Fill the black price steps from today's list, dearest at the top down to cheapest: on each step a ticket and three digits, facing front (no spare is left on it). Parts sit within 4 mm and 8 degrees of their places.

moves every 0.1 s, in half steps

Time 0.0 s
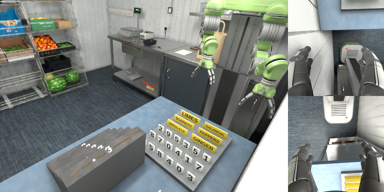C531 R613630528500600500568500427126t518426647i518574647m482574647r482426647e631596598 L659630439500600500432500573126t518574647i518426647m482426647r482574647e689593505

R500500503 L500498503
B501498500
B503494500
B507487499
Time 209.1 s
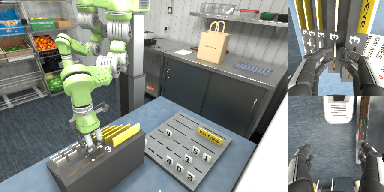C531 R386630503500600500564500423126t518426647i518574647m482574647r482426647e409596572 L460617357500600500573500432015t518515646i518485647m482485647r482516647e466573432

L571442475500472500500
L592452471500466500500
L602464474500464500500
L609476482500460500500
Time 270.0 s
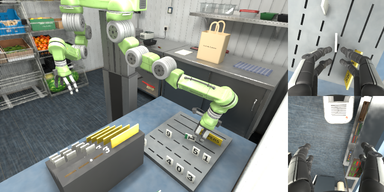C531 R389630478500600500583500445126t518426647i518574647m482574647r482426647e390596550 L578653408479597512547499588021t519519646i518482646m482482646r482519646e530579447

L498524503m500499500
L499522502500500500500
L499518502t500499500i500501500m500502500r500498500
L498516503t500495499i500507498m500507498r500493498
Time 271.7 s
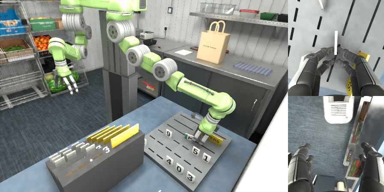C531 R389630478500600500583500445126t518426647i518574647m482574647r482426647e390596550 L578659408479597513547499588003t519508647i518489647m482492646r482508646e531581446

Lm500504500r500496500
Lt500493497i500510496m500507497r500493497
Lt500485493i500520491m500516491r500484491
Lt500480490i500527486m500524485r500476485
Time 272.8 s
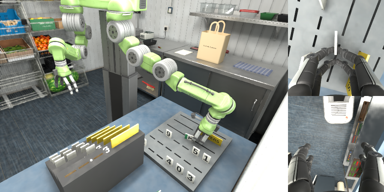C531 R389630478500600500583500445126t518426647i518574647m482574647r482426647e390596550 L578659408479597513547499588000t519507646i518491646m482495645r482505645e531581447

L498484503
L498482503
L499480502
L498482503
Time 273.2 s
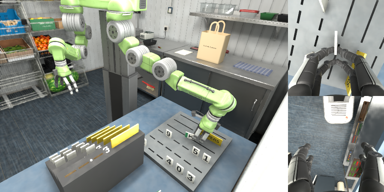C531 R389630478500600500583500445126t518426647i518574647m482574647r482426647e390596550 L578656408479597512547499588000t519507646i518491646m482495645r482505645e531580447

L498480503
L498476503
L500476503
hold
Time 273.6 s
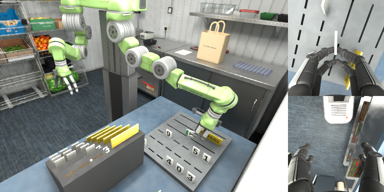C531 R389630478500600500583500445126t518426647i518574647m482574647r482426647e390596549 L578652408479597512547499588000t519507646i518491646m482495645r482505645e530579447

L498494503
hold
hold
L497486500499504492500
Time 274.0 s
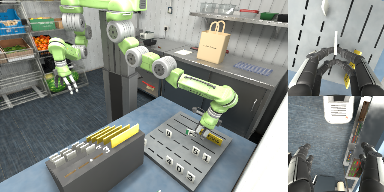C531 R389630478500600500583500445126t518426647i518574647m482574647r482426647e390596550 L578651408479597513547499588000t519507646i518491646m482495645r482505645e530578447

L497474500498508483500
L497474500498510480500
L497482500498510480500
L497488500498510480500
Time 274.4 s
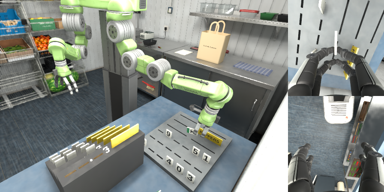C531 R388630478500600500583500445126t518426647i518574647m482574647r482426647e390596550 L578647408493599512552493585000t519507646i518491646m482495645r482505645e523584450

L498492499498508480500
L499494494496510479500
L501498493495510478500
L498498493493512477500
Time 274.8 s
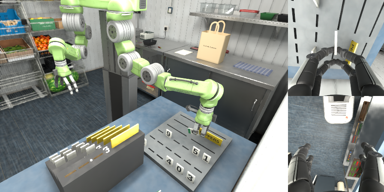C531 R389630478500600500583500445126t518426647i518574647m482574647r482426647e390596549 L578646406509599509556487582000t519507646i518491646m482495645r482505645e516591453

L498498493493512477500
L499498492493512474500
L499500492491512473500
L497500490491512473500
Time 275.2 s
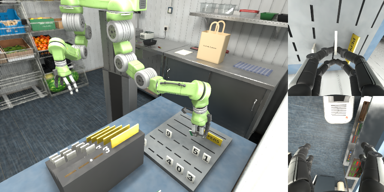C531 R389630478500600500583500445126t518426647i518574647m482574647r482426647e390596549 L579646404528596502561481577000t519507646i518491646m482495645r482505645e508599457

L499498492491512473500
L498496493490514474500
L498496493488514473500
L498496493487514472500
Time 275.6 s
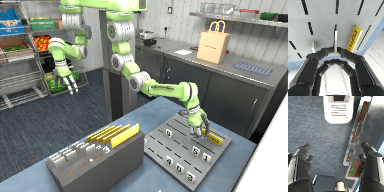C531 R389630478500600500583500445126t518426647i518574647m482574647r482426647e390596549 L579645401546588492563474573000t519507646i518491646m482495645r482505645e500607462

L498496493488512473500
L497494495487512474500
L498494493486512476500
L498494493486512476500
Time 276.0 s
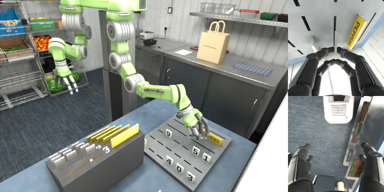C531 R389630478500600500583500445126t518426647i518574647m482574647r482426647e390596549 L579644399560577479564468570000t519507646i518491646m482495645r482505645e492614469

L499494494486512476500
L498496496485512478500
L500498497486512479500
L500502497488510480500
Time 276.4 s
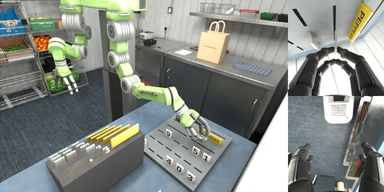C531 R389630478500600500583500445126t518426647i518574647m482574647r482426647e390596549 L580643397569564467565464567000t519507646i518491646m482495645r482505645e487618475

L500502497487510482500
L503508500483512479500
L503518505480514477500
L504520508485512480500
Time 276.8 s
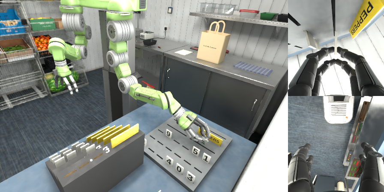C531 R389630478500600500583500445126t518426647i518574647m482574647r482426647e390596549 L580645396575549454565462566000t519507646i518491646m482495645r482505645e482622482

L501518508492506488500
L501510506
L500504503498500499500
hold
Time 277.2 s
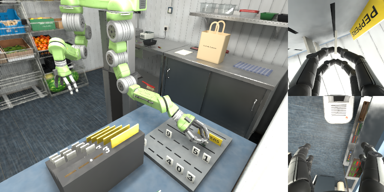C531 R389630478500600500583500445126t518426647i518574647m482574647r482426647e390596549 L581648397576543451565461565000t519507646i518491646m482495645r482505645e480623484

L499498502
hold
L500500500
L501502498
L501506498
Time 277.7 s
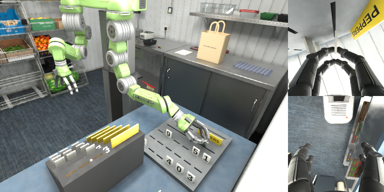C531 R389630478500600500583500445126t518426647i518574647m482574647r482426647e390596549 L581648397576543450565461566000t519507646i518491646m482495645r482505645e480623484

L500508500
L496508499
L493504499498500503500
L501500506487500510500
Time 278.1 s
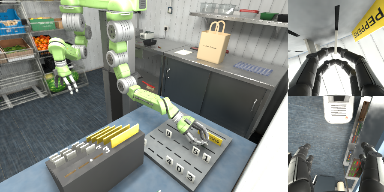C531 R389630478500600500583500445126t518426647i518574647m482574647r482426647e390596549 L581650396575543450565462566000t519507646i518491646m482495645r482505645e480624484

L509498515476500517500
L512500520474502520500
L514502521473502522500
L514508521471500523500
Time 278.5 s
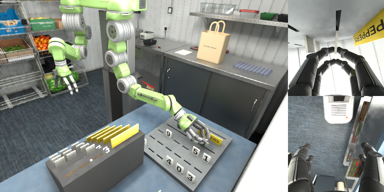C531 R389630478500600500583500445126t518426647i518574647m482574647r482426647e390596549 L583650399569543442569484570000t518507646i518491646m482495645r482505645e481623485

L515514520474500523500
L511510512486500514500
hold
hold
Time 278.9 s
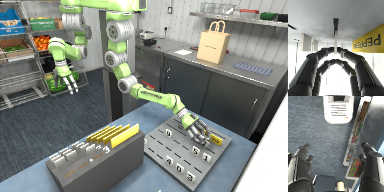C531 R389630478500600500583500445126t518426647i518574647m482574647r482426647e390596549 L585652402564543437570499571000t518507646i518491646m482495645r482505645e482624486

hold
Lt500491496i500514494m500512494r500488494
Lt500499500i500501500m500501500r500499500
Lt500501500i500499500m500499500r500501500
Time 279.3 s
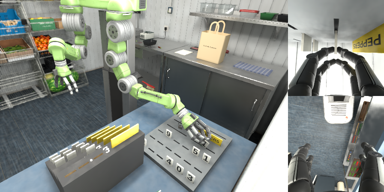C531 R389630478500600500583500445126t518426647i518574647m482574647r482426647e390596549 L585652402565543437570499571001t518507647i518490647m482494646r482506646e482624486

Lt500502500i500499500m500499500r500501500
Lt500502499i500498499m500498499r500502499
Lt500502499i500498499m500498499r500502499
Lt500506500i500495500m500494500r500506500
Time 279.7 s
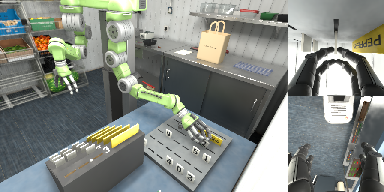C531 R389630478500600500583500445126t518426647i518574647m482574647r482426647e390596549 L585652402564544437570499571006t518510646i518488646m482492645r482508645e482624486

Lt500505500m500494501r500506501
Li500498500r500506501
Lt500501500m500497501
L497496500i500501500
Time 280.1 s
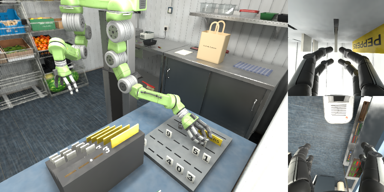C531 R389630478500600500583500445126t518426647i518574647m482574647r482426647e390596549 L585652402565543437570499571014t518515646i518485646m482486646r482514646e482624486

L497490500
L497480500502500501500t500501500i500499500m500498500r500501500
L499466502507500508500
L500462500513500516500i500499500
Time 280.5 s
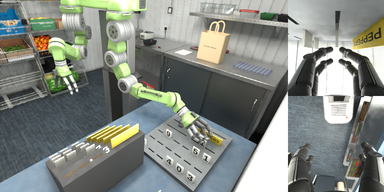C531 R389630478500600500583500445126t518426647i518574647m482574647r482426647e390596549 L585648401563546438570499571015t518516646i518484646m482485646r482515646e482623485

L500470500523500523500
L500480500527500527500
L503484500529500528500
L503488500528500530500e555472457
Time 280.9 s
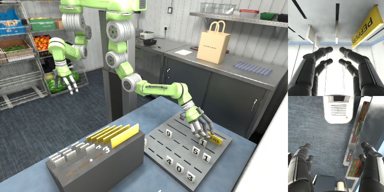C531 R389630478500600500583500445126t518426647i518574647m482574647r482426647e390596549 L585644401553567448570500571016t518516646i518484646m482484646r482515646e490617479

L503490500528500530500
L503492500529500528500
L503492500529500528500
L501496498529500528500
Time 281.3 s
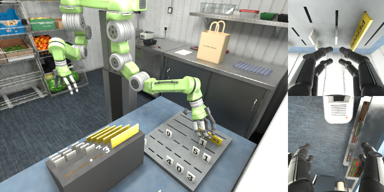C531 R389630478500600500583500445126t518426647i518574647m482574647r482426647e390596549 L585644401538585463570500572016t518516646i518484646m482484646r482515646e502609469

L501500498528500530500
L502504501528500530500
L502506501529500528500
L503508500529500528500
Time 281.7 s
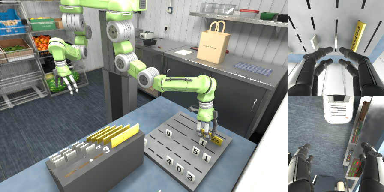C531 R389630478500600500583500445126t518426647i518574647m482574647r482426647e390596549 L585645401518597482570500572016t518516646i518484646m482484646r482515646e514598459

L501508498528500530500
L501510498523500523500
L500514500516500515500
L499514502508500509500
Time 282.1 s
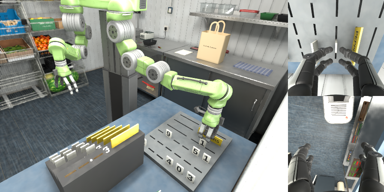C531 R389630477500600500583500445126t518426647i518574647m482574647r482426647e390596550 L585648401501600499570500572016t518516646i518484646m482484646r482515646e524586450

hold
hold
hold
hold
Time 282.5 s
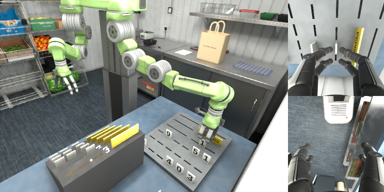C531 R388630478500600500583500445126t518426647i518574647m482574647r482426647e390596550 L585649401500600500570500572016t518516646i518484646m482484646r482515646e525585450

L498512503
L496526505t500498500i500502500m500502500r500499500
L496530505t500496499i500506498m500506498r500494498
L498524503t500499500i500501500m500502500r500499500
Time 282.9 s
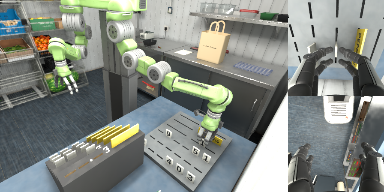C531 R389630478500600500583500445126t518426647i518574647m482574647r482426647e390596549 L585653401499600500570500572012t518514646i518486646m482486646r482514646e525587450

Lt500496499i500506498m500506498r500494498
L499502502t500501501i500498501m500498501r500502501
hold
Lt500499501i500499502m500500502r500500502
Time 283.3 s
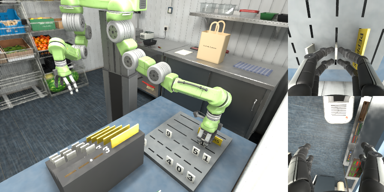C531 R389630478500600500583500445126t518426647i518574647m482574647r482426647e390596550 L585655401500600500570500572010t518513646i518487646m482487646r482513646e525587450

Lt500496500i500503501m500503501r500497501
Lt500495500m500505500r500495500
Lt500495500i500506500m500506500r500494500
Lt500495500i500506500m500506500r500494500
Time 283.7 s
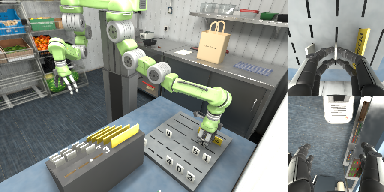C531 R389630478500600500583500445126t518426647i518574647m482574647r482426647e390596549 L585655401500600500570500572004t518509647i518489647m482491647r482509647e525587450

Lt500499500i500502500m500503500r500497500
Lt500493496i500511494m500509495r500491495
Lt500486492i500521488m500518489r500482489
Lt500481489i500527484m500524485r500476485
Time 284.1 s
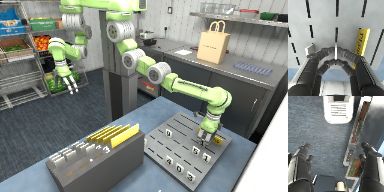C531 R389630478500600500583500445126t518426647i518574647m482574647r482426647e390596549 L585655401500600500570500572001t518508646i518491647m482494646r482506646e525587450

Lt500482491i500525486
Li500526486
L498498503
hold
L499492502
